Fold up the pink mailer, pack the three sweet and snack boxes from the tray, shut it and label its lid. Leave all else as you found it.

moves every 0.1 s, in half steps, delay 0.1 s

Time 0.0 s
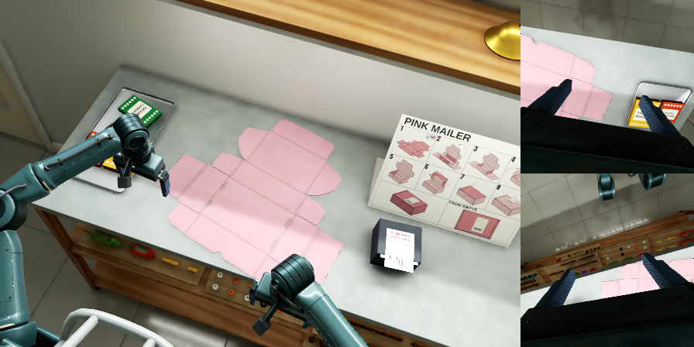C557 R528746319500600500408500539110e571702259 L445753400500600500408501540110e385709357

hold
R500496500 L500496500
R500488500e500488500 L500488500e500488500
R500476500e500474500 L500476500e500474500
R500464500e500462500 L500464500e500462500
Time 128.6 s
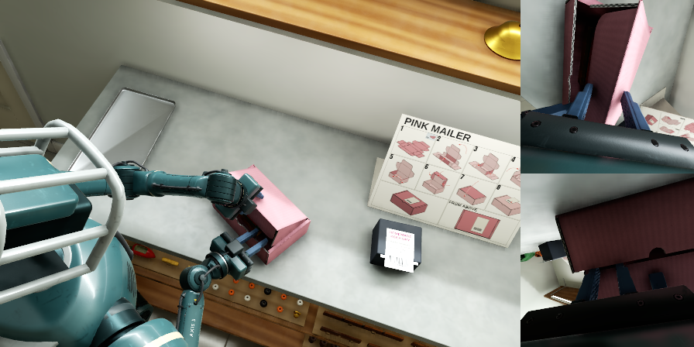C557 R521774378573522564434500575026e474774270 L514765396537587532566451558047e432751402

R491498482 L477522484494500508500
R495484453 L471512478490500510500
R509470424 L470504477488498514500
R526464404e525476410 L474510478487498515500
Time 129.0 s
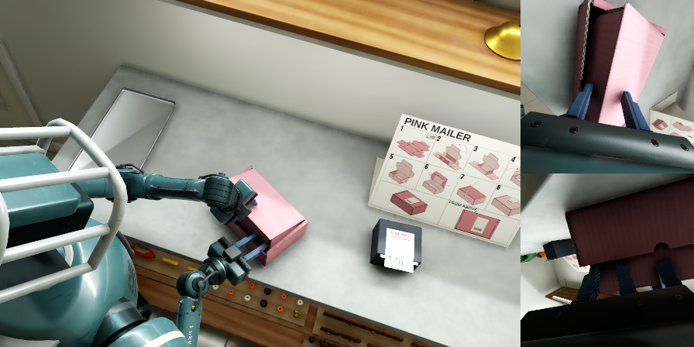C557 R520772371573524564434500575026e473774265 L509768392532591527569459560047e430754401

R539466403e535468405 L479524481490500515500
R539472418e535464417 L485538487492500512500
R530478438 L490544493
R517488468 L495540497
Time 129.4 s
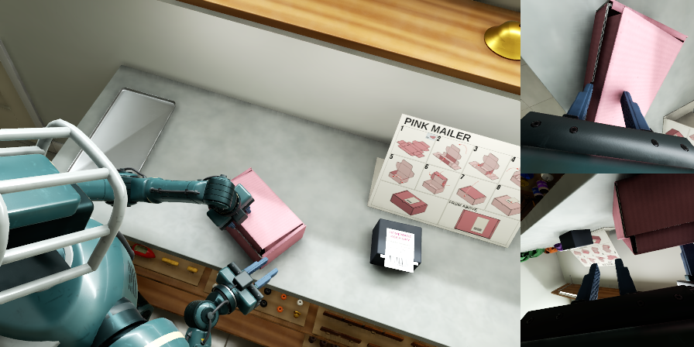C557 R527766353573524564434500575026e479767246 L506773389524595521571468563046e430755399

L497532498
L498522499
R500502500
L498490499
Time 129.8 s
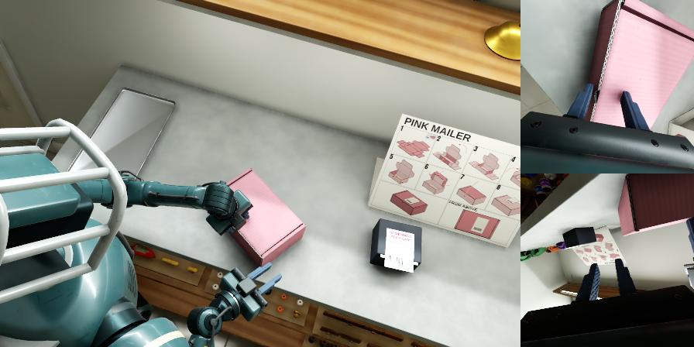C557 R528764351573524564434500575026e481765242 L505779389524595521571468563046e427757398

L495472497
R500500500 L495454494
L493448493
L495456494e515480513
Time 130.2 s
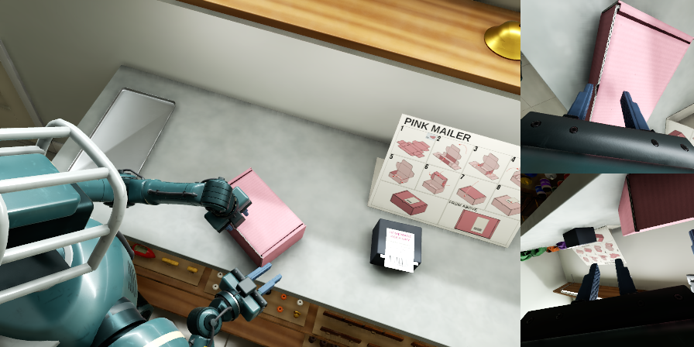C557 R528765350573524564434500575026e481765242 L504772388523595521571469563046e429756398

L495466497e513476523
L497482501e506484519
hold
hold
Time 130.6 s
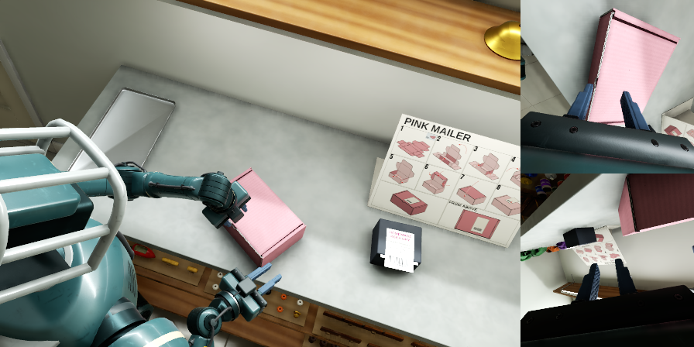C557 R528765350573524564434500575026e481765242 L503766387523595521571469563046e431752402

hold
R516500498505500506500
R536502498512500515500
R562504494522500527500
R582504493531500536500
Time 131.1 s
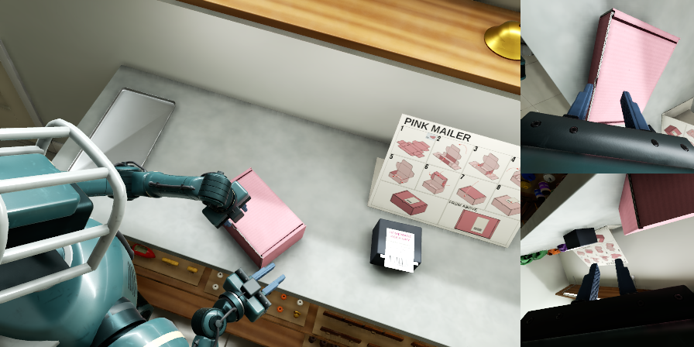C557 R531765350572525565434493575026e483764241 L503766387523595521571469563046e431752402

R597502493537500542500
R604502493540500544500e565466483
R608502491542500545500
R605502492541500547500
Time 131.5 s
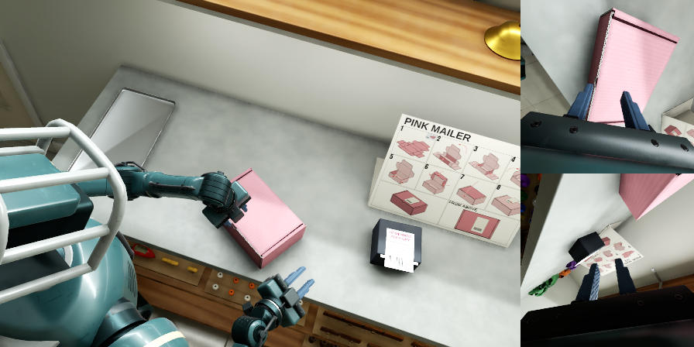C557 R551765349564527572441456568026e494759238 L503766387523595521571469563046e431752402

R605500492539500546500
R605500492541500547500
R604500493541500547500
R600500495540500544500
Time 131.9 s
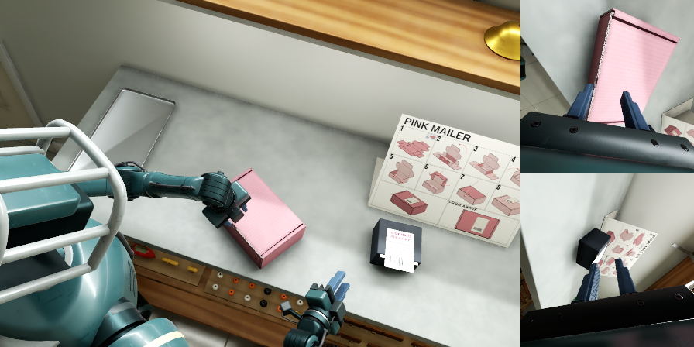C557 R573765347554524580462422549026e509749237 L503766387523595521571469563046e431752402

R602498497538500543500
R598500494538500540500e580422535
R587510496529500532500e556456545
R564524509521498526500e537488556
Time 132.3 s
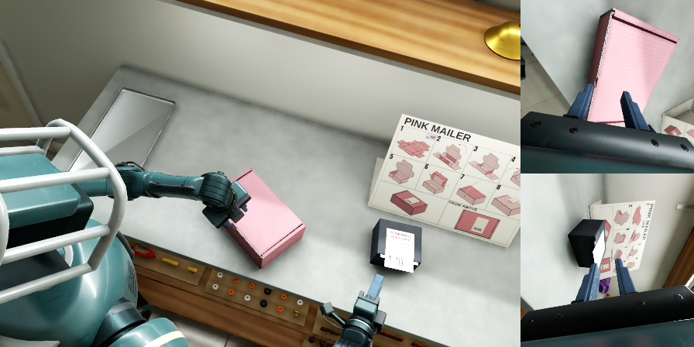C557 R592765347548518586487405527026e526734242 L503766387523595521571469563046e431752402

R539536521512500515500e522508556
R522542527e512518554
R513540523e504522544
R509526516499500502500
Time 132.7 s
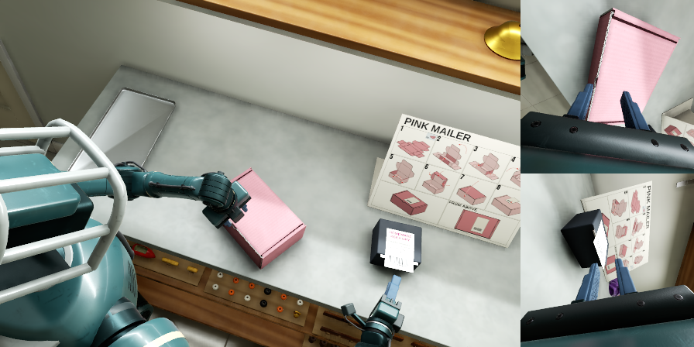C557 R605771349546513588502401514026e532734253 L504766387523595521571469563046e431752402

R502514508
R499506504500500500500
R500502500
hold
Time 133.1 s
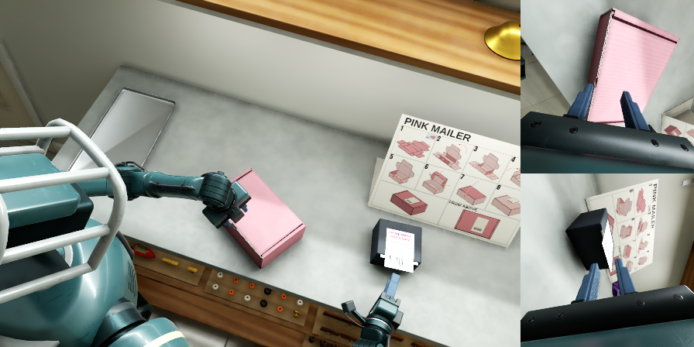C557 R606776352546513588503401514026e532736257 L503766387523595521571469563046e431752402

hold
R503500507500502500500
R508500517
R514502529500502500500
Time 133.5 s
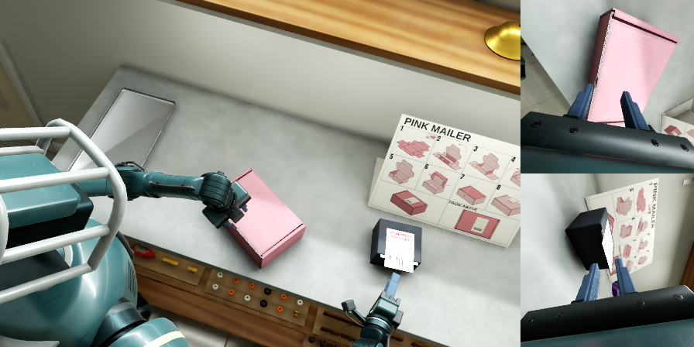C557 R607776353546513588503401513026e532736258 L503766387523595521571469563046e431752402

R519504540
R519504537
R514502526
R508502513
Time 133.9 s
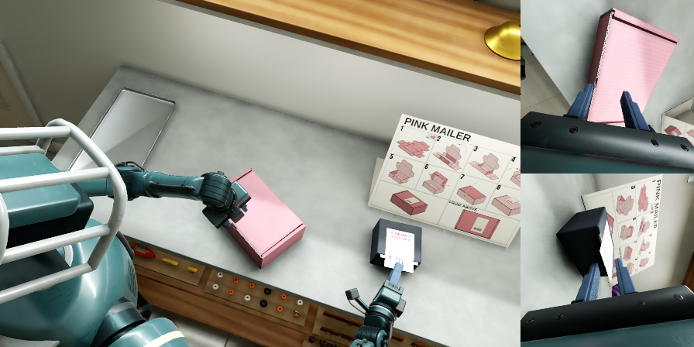C557 R610776360547513587503401513026e534737267 L503766387523595521571469563046e431752402

hold
R500500500
hold
R500500500500500500474 L500500500499500502460
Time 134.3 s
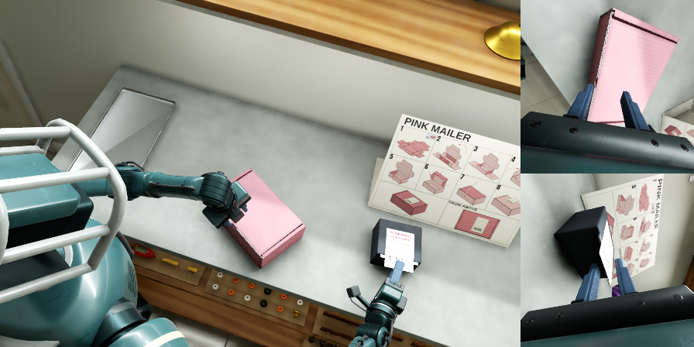C557 R611777361547513587503401513026e534737269 L503766387523595521571469563046e431752402

L502500511496500502460e499490516
L505498528492502502460e495478535
L510496553485504504465e489462555
L514494572478504507500e487444569
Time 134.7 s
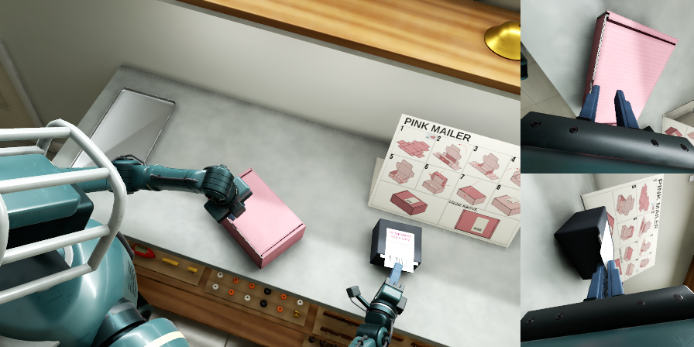C557 R611777361547513587503401513001e534737269 L504766391522596517573472563021e431750405

R499502502497502501500 L518492587474504506500e485434572
R501498503 L519490593471504507500e492442555
R502488508494500501500 L517488592471504507500
R504476515492500502500 L516490583474504506500
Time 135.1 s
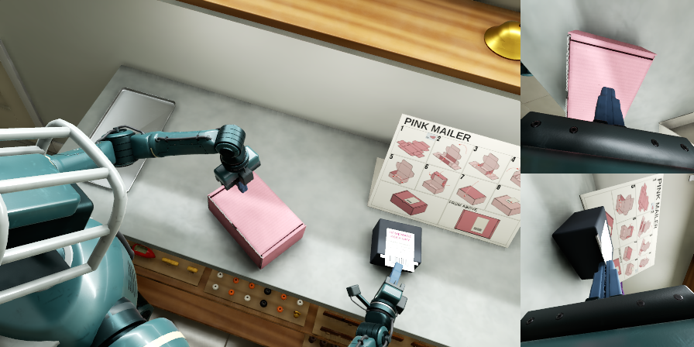C557 R611776361547514587503401514000e534736268 L508764409517599497576489565000e429737418

R506464523488500504500 L512492564482504505500
R506460526485500504500 L508494542488504504500
R509450530481500504500 L504498522
R507446536478500504500
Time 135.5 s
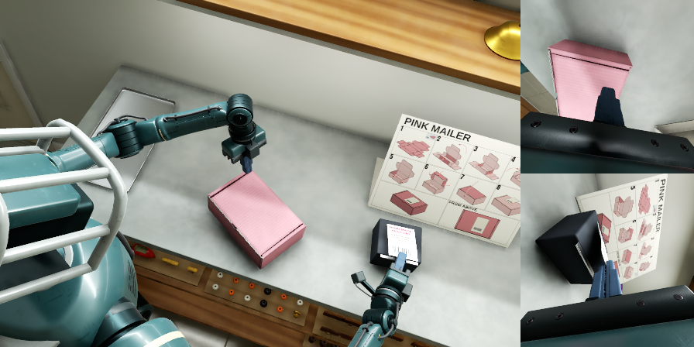C557 R612769365547522586505403522000e538729269 L510763421513598485577499563000e432731421

R507444536478500504500
R508446534479500505500 L498500499
R505446532481502504500
R491446530483504503500
